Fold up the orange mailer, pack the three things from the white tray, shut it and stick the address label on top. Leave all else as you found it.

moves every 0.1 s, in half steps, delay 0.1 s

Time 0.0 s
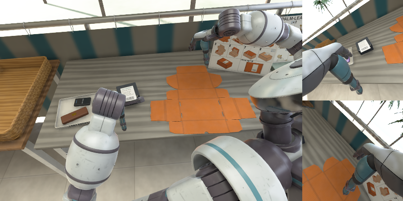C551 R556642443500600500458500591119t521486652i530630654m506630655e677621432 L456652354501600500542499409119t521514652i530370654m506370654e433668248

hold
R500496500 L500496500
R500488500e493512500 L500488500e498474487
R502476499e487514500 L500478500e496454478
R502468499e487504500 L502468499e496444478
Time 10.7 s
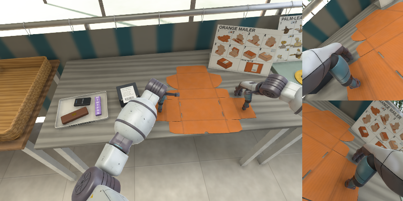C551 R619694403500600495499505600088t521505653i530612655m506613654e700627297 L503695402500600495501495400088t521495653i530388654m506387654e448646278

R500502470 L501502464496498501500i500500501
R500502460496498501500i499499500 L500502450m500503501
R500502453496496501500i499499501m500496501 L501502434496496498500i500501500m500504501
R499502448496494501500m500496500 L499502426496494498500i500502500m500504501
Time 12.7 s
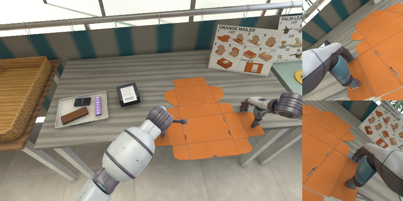C551 R618687375501600494488506599086t521504653i530612654m506610654e715621283 L505688363500600493510493401086t521495653i530389655m506389654e433646252

R504468525502474503500 L584482499503500500500e543528538
R505480526504468502500 L600498493503500500500e558540537
R503480528504466502500i500499500 L602496493503500500500e565542536
R502482526505466504500 L602498493503500500500e568538537
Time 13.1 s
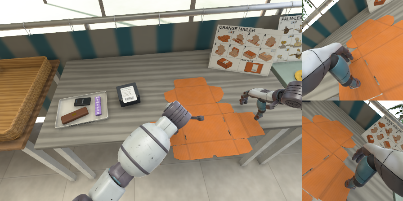C551 R618681380501600497466504594087t521504653i530612655m506611654e717616285 L525685362500600496510496401087t521495653i530389655m506389654e445654260

R500484527505466504500 L602500493504500502500e569536536
R502484529505468504500 L602500493506500501500e571534534
R501482532504468505500 L602500493e574532532
R501482532504466505500 L601498494503500500500e577528532
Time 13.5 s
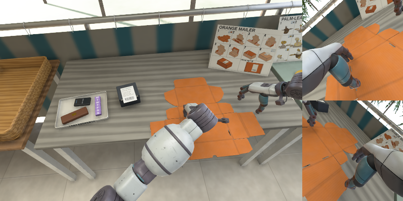C551 R618677387499600500443499582086t521504653i530611655m506611654e717611287 L547685361500600499510499400087t521495653i530389655m506389654e461661267

R500482533505466504500 L601498494503500500500e577526532
R500486533504468502500 L602500493504500499500e578524531
R501484532504470502500 L595498494e573520528
R500488520504480502500 L558498497
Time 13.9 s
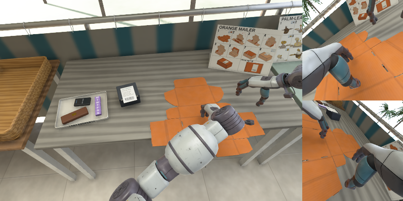C551 R618673394497600503425496566086t521504653i530611655m506611654e715609292 L569684360500600501510501401087t521495653i530389655m506389654e478666274

R499498506 L519500498
hold
hold
R500500500
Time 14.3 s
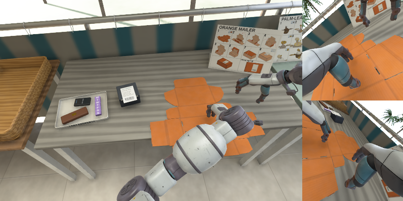C551 R618673395496600504423495563086t521504653i530611655m506611654e715609293 L571684359500600501510501401087t522495653i530389655m506389654e480667275

hold
hold
L500502500
R500500500 L500502500
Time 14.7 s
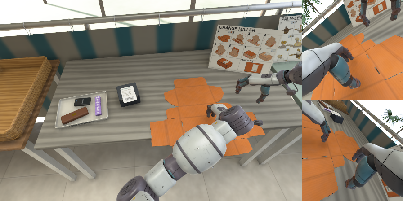C551 R618673395496600504423495563086t521504653i530611655m506611654e715609293 L571684359500600501510501401087t522495653i530389655m506389654e480667275

hold
hold
Rt506503501i501504499m500501500
Rt536521500i502518496m500514501
Rt564553486i504543484m500539497
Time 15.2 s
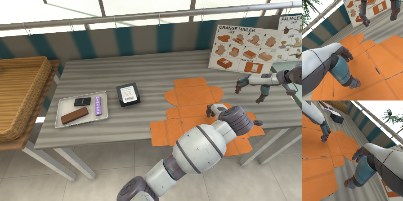C551 R618673395496600504423495563086t535510655i531618653m506616655e715609293 L571684359500600501510501401087t522495653i530389655m506389654e480667275

Rt561580463i506553472m500556487
Rt523591446i506541473m500553477
Rt488571453m500536476
Rt479540473i501509491
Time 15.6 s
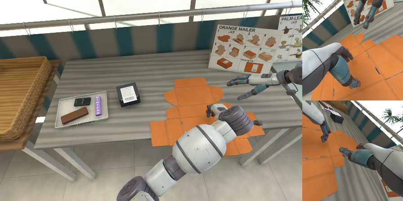C551 R618673395496600504423495563046t590612602i537673624m506682634e715609293 L571684359500600501510501401087t522495653i530389655m506389654e480667275

Rm500508492
Rt491505499
R511506512501492502500t497501501 L502512499
R529518528504476502500 L506536498
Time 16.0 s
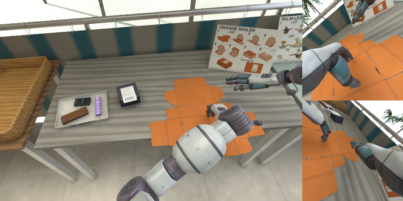C551 R619673396496600504421494561036t575627593i537677620m506690626e715609293 L571685359500600501510501401087t522495653i530389655m506389654e480667274

R543526540507466502500t500500499 L508548497
R545526546507464502500t500501499 L506544498
R542524549508464501500t498501499 L503532500503500500500
R537526550508464501500 L499524498508500501500
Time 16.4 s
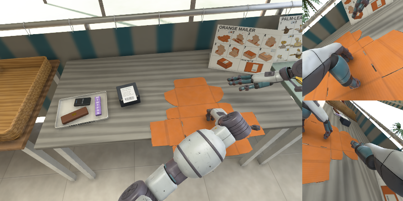C551 R628679405492599508408490538036t574627592i537677620m506690626e710613297 L573694359500600502510502401087t521496653i530389655m506389654e480669271

R534526549508464501500t498501500 L498516494517500502500e483502480
R531526552507462500500 L500514490525500504500e478506471
R528524554507462500500 L500514487531500504500e477510462
R525524554507464500500 L500516487534500505500m500499501
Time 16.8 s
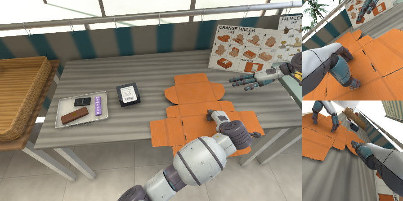C551 R635684416487599511401486509035t573628592i537677620m506690626e698617307 L573693358498598519510519402087t521496653i530388655m506388654e477670266

R515532546507468500500 L499516488535500504500
R495546534506476498500 L499518488535500504500t500499501
R486546521503486498500 L500518493527502502500
L499518498t500500501
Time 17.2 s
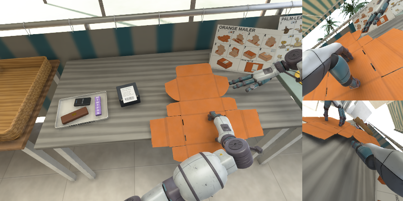C551 R635692423483598512402485490035t573628592i537677620m506690626e684620317 L573693356496591541509541409086t521494654i530388655m505387654e474672258

L498518504504500502500t500502500
R502502503 Lm501502501
hold
R485508504498500501500e495498504 Lt500503500
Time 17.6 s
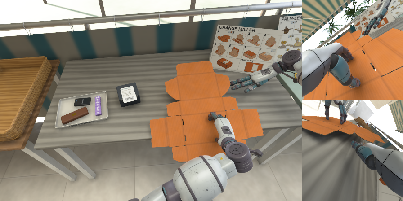C551 R635693423484598512402486490035t573628592i537677620m506690626e683620317 L573693356496591542509542410086t521494654i530388655m505387655e474672258

R457512502498500504500e485504506
R438518501496500508500e473514510 Lm501503500
R436518501494500509500 Lt500504499
R437518502496498511500
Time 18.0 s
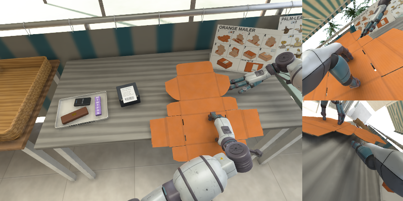C551 R624696423480597509402480490035t573628592i537677620m506690626e678622320 L573693356496591542509542410086t522494654i530388655m506387654e474672258

R441514504497498512500
R444516505496500515500 Lt499504500m501503501
R446512508496500518500
R447510510496500518500 L499518506497500500500
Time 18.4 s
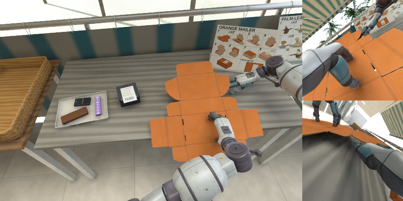C551 R611698424468595507405469490035t573628592i537677620m506690626e668626322 L573693356496591542509542410087t522495653i530389655m506388655e474672258

R448510511497500520500 L499518508490500500500t499504500
R459510508496500515500i501500500 L498520511480502500500m501503500e501492522
L498522514472502499500e504490529
L496524515468500497500t499504500m501503501e511492532
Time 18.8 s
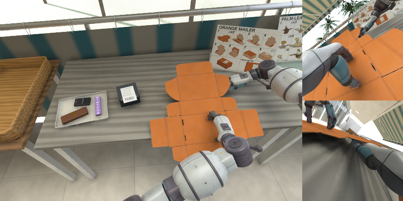C551 R602699425459591505409459491035t573628592i538677620m506690626e659627325 L573693357497595530510530405087t522496653i530389655m506389654e475671262

R502502503500500500500 L498524514465500496500
L498526514463500498500i500499500
L497528512463502498500
Rt500501498 L496528508470502497500
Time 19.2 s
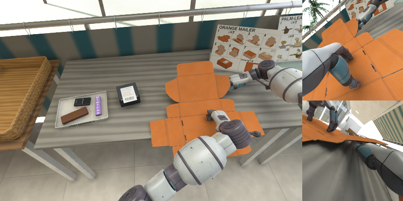C551 R602699425459591505409460491036t573627593i538677620m506690626e659628325 L573694359499600506510506401087t521498653i530389655m506390654e480669270

R500500500 L498526501t500501500m500500501
R500500500t499501498 L500524497493500500500i500498500
Lm500498502
Rt500501498 Lt500499500
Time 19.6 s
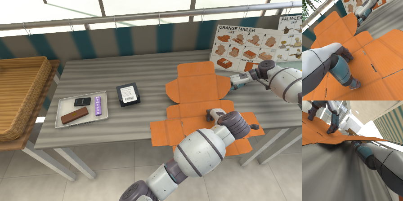C551 R602699425459591505409459491036t572627593i538677620m506690626e659628325 L573694360500600500511500401088t521498653i530388655m506390654e481669272

R501482492t499502498
R504450469496498498500e574498469 Li500501500m500498502
R509428448494498499500t499502497e599494456 Lm500497502
R510426433494498499500e600492447 Lt500498500
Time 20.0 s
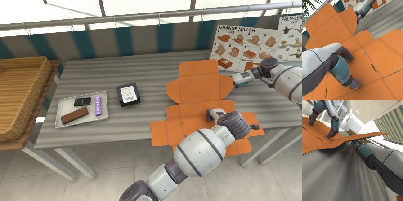C551 R603690419460592503408461491034t571629592i538677620m506690626e673627319 L573694360500600500510500401088t521498653i530388655m506391654e481669272

R511442422493496498500t501500498e592494446 L498524497t501498500m501496502
R512454416491496494500t503500499e586490448 Lt501498500
R514470412490496490500t502500500e577484452 Lt501498500m501496501
R517482410488494484500e568478457
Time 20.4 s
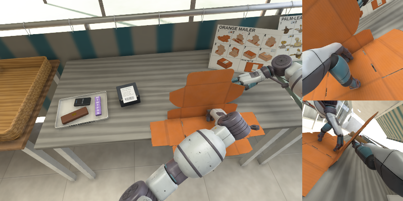C551 R605680400466594498406466491034t571630590i538677620m506690626e692625308 L573694359500600500510500401088t521497653i530388655m506389654e481669271

R516494418488494484500t503499500e553478468 Lt500497500m500496501
R510504443490496487500
R504504482 Lm500496501
R495502524502498506500t505498500
